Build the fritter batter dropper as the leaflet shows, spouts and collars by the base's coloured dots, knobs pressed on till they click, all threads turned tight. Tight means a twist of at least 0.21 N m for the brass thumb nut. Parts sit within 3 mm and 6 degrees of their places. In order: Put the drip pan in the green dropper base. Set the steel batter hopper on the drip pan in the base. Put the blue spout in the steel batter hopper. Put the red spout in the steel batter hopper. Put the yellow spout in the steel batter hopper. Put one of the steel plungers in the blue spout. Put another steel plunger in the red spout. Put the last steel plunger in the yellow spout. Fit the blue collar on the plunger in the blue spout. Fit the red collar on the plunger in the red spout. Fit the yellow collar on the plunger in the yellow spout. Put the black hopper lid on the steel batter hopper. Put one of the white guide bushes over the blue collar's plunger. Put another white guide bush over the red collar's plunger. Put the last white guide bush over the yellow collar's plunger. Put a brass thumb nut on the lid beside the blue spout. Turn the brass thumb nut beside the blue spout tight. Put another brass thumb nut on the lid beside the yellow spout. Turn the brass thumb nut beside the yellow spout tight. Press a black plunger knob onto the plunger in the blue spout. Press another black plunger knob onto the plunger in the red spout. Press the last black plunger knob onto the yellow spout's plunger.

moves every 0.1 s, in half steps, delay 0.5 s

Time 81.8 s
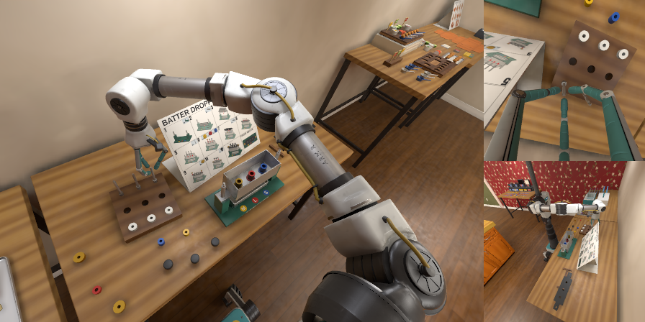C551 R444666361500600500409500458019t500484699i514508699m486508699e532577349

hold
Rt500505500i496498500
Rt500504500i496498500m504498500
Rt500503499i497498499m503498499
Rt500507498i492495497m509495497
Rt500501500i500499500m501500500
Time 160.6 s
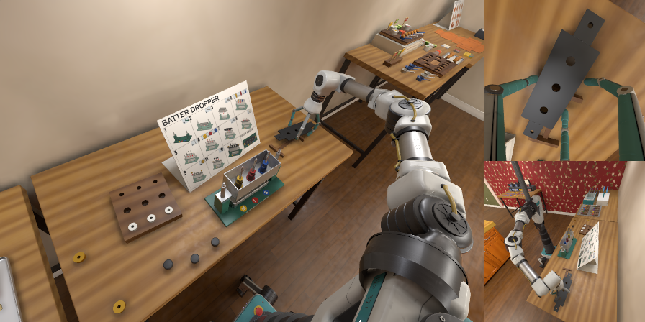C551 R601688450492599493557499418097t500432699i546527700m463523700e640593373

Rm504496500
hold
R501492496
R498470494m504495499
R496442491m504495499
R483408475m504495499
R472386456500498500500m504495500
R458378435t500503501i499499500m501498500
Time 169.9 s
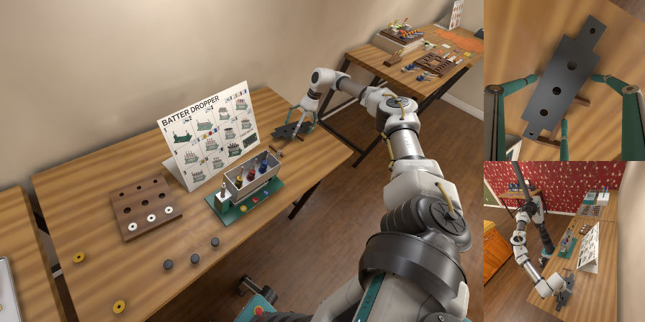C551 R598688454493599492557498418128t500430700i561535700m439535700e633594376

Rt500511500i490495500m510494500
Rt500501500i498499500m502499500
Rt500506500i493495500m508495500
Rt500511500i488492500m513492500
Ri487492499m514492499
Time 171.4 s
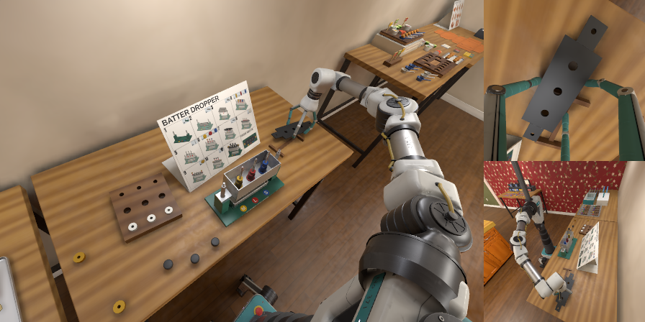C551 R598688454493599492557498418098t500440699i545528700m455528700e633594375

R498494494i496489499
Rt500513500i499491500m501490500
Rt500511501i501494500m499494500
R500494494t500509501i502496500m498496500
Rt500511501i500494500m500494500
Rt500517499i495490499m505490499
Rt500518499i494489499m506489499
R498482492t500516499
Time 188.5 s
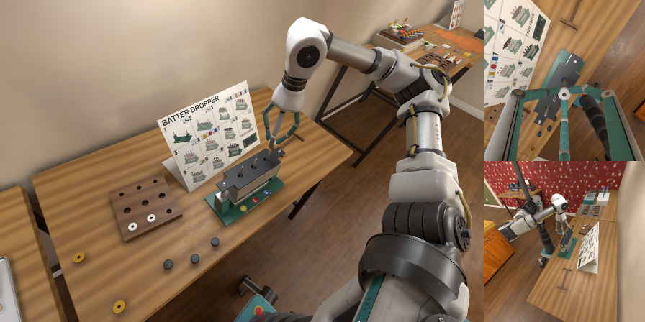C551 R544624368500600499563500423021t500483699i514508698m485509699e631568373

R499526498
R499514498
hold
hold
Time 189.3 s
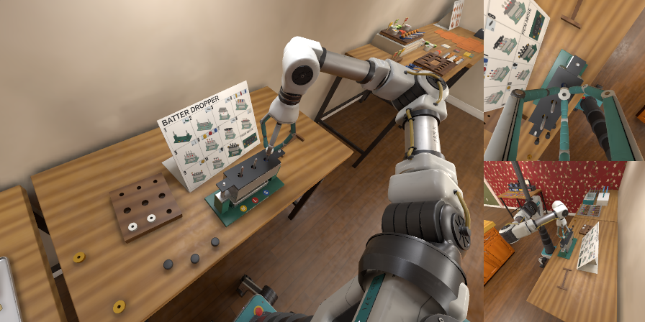C551 R545635369499600500564501423021t500483699i514508698m485509699e633573373

R498548499e506516500
R499540498e506516500
R501528496
R499514496i492496498m509494496
hold
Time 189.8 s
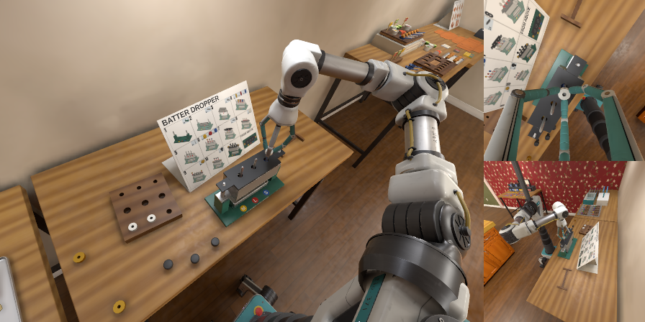C551 R545638369500600500564500423021t500483699i514508698m485509699e633573373

hold
hold
Rt500505498i493497498m507496498
Rt500502499i498499499m502499499
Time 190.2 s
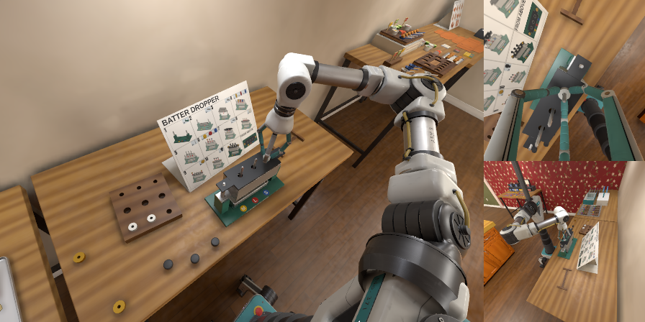C551 R545646370500600500564500423021t500483699i514508698m485509699e634575374

Rt500499500i501500500m499500500
Rt500499500i501500500m499501500
Rt500498500i502501500m499501500
Rt500497500i502501500m498501500
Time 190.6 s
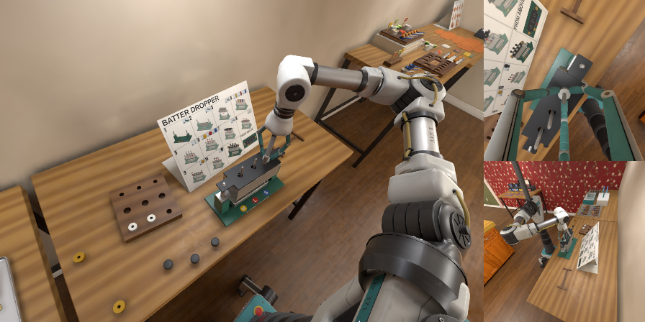C551 R544647370499600500564501423021t500483699i515509699m485508698e634575374

Rt500495500i505503500m496502500
Rt500495500
Rm497502501
Rt500498501i502501501m498501501
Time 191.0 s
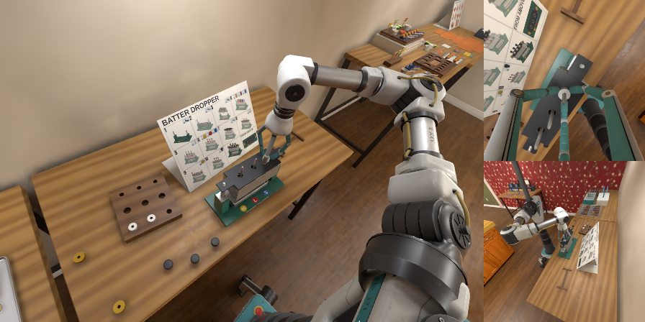C551 R544647370499600500564501423024t500481699i516509699m484509699e634575374

hold
R501496498
R501490498
R501468498
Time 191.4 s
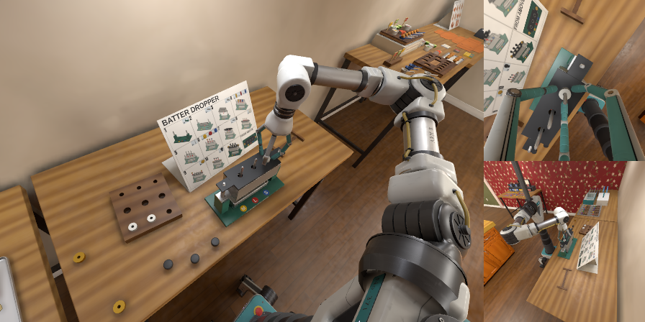C551 R544647370499600500564501423034t500476699i521512699m480512699e634575374

R499442496
R499414496
R496404493
R478420485
R454448473e452460504
R416480456e420456511
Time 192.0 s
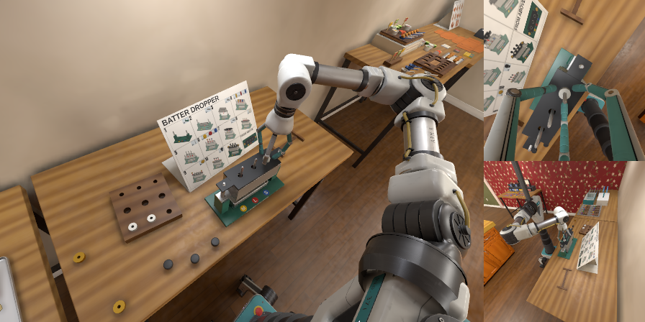C551 R545645370499600500564501423038t500474700i522513700m479512700e634575374

R388504443
R371524433
R366536430
R367544427
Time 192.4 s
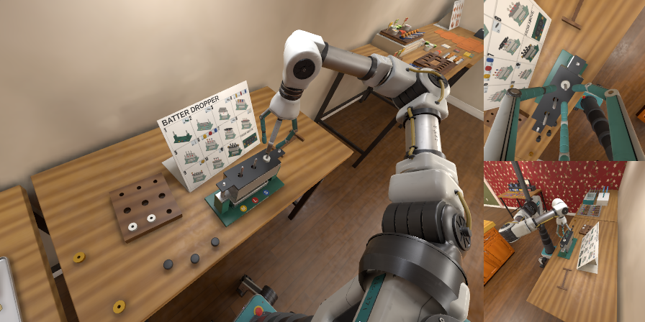C551 R543630369499600500564501423038t500474700i522513700m479512700e632570374

R368550429e362498493
R370554431e363502484
R373558432e366510477
R375562434e368520471
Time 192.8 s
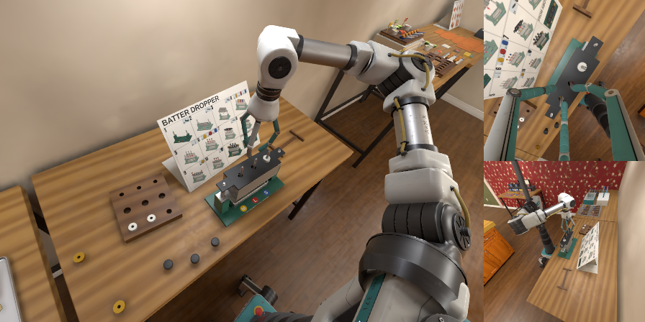C551 R525629360500600501564500423038t500474700i522513700m479512700e612562376

R375564434
R375568436
R378574437
R382580438501500502500
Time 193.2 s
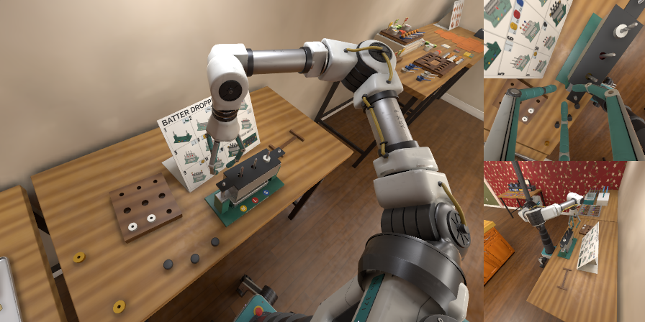C551 R501638348500600501564500423038t500474700i522513700m479512700e585560374

R389584440
R408584450
R430578463
R459560478
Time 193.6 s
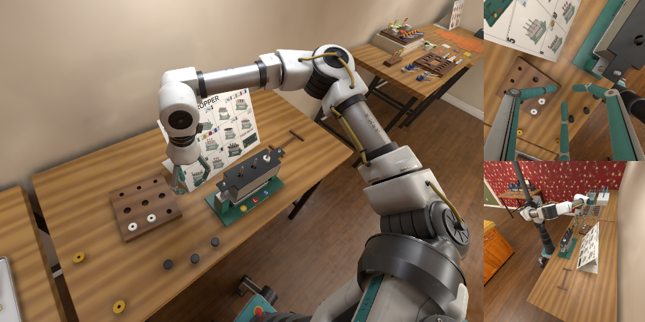C551 R478651336500600500564500423038t500474700i522513700m479512700e560565367

R478540487
R492522494
R499510496
R501504498
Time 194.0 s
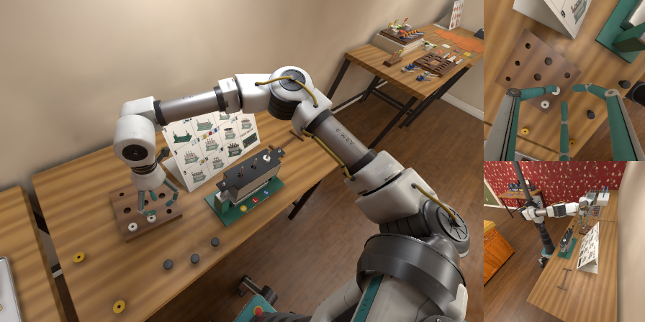C551 R457666325501600500564500423038t500474700i522513700m479512700e539575356

hold
hold
hold
hold
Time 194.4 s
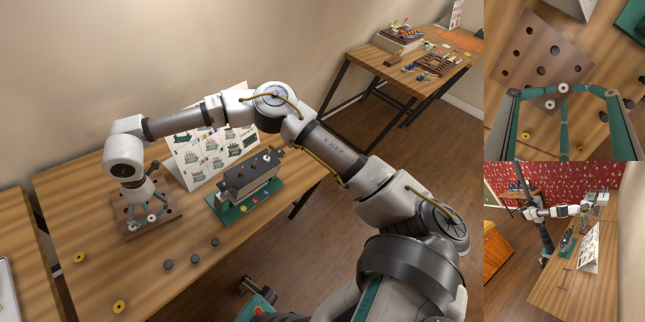C551 R451675323500600500564500423038t500474700i522513700m479512700e533581352

R498514501
R497530503499502498500
R496540501
R498534499
R501522498
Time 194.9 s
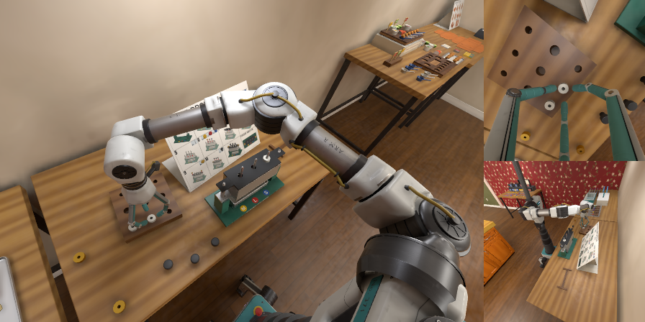C551 R451676323500600500564501423038t500474700i522513700m479512700e533582352

hold
hold
hold
hold
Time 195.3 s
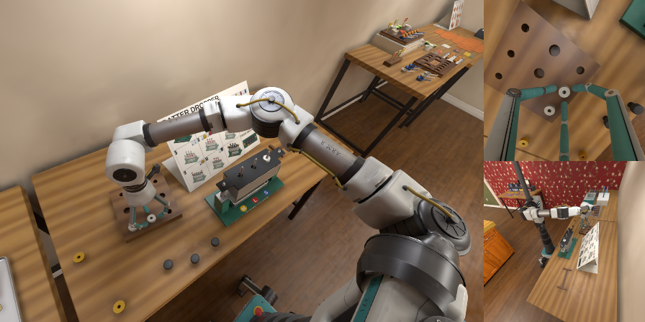C551 R451681323501600500563500423038t500474700i522513700m479512700e532585352

Rt500504500i497498500m503499500
Rt500506500i493495500m504498500
Rt500506500i496497500m504497500
Rt500506500i495497500m504497500
Rt500505500i496498500m504497500
Rt500502499i497499499m502499499
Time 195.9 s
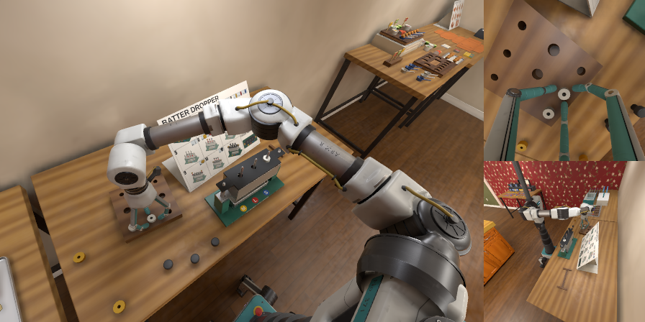C551 R451683323500600500563500423037t500475700i522513700m479512700e532586351

Rt500506498i493496497m507496497
Rt500508497i489494496m511494496
R499494498
R499472496
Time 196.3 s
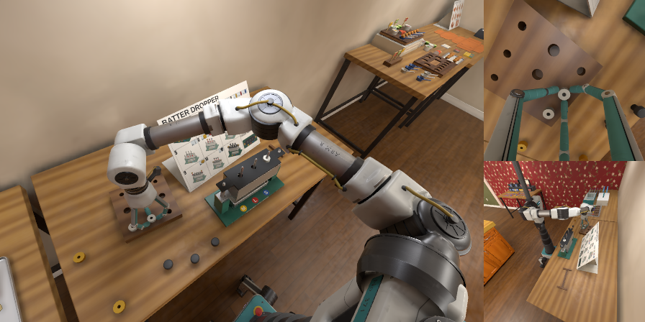C551 R451683323500600500563500423025t500481700i517509700m483509700e532586352

R501446498i491494497
R513430503
R529426509e531454523
R559420522e556446541
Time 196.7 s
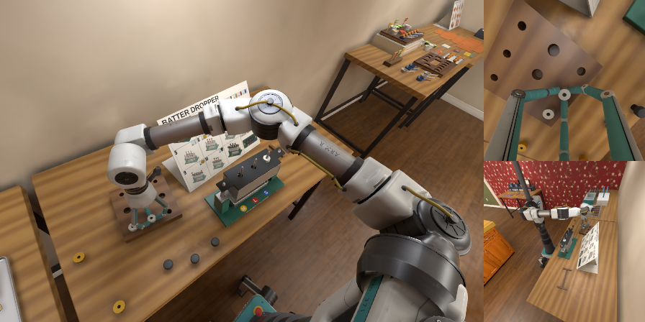C551 R451684323500600500563500423021t500483699i515509699m485509699e532586352

R588414535e585436556
R609410544
R618410548
R622412547
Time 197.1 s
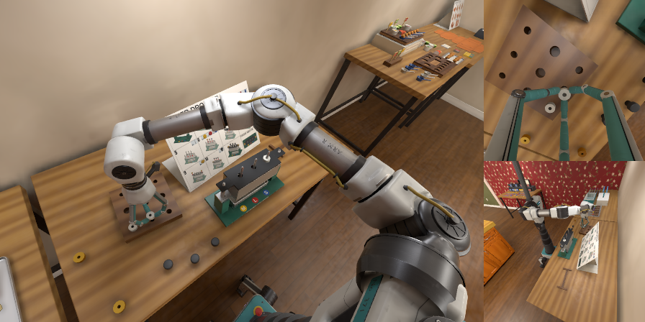C551 R451676324500600500563500423021t500484699i515508699m485508699e533582352

R622414548
R624416548
R624418548
R625422550
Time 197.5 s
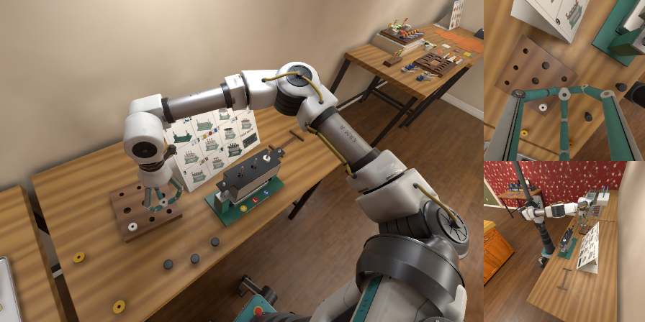C551 R465661330500600500563501423021t500484699i515508699m485508699e547571362

R625424552e639484519
R627426551e641490510
R627430549e640500505
R617444544e626512500
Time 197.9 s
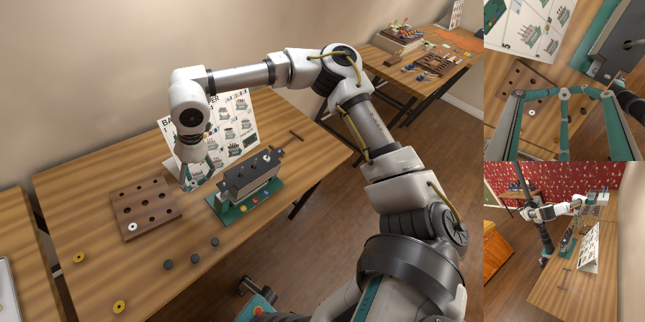C551 R488646339499600500563501422021t500484699i515508699m485508699e571562371

R599458538e607518497
R569478525e574520497
R541492514e547516498
R520502505
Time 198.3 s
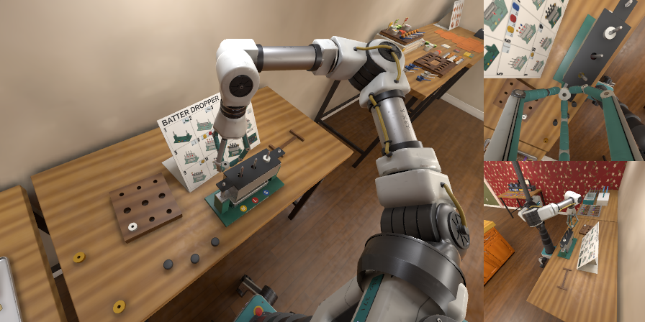C551 R511632350499600500563500422021t500484699i515508699m485508699e597559375

hold
R501502498
hold
hold
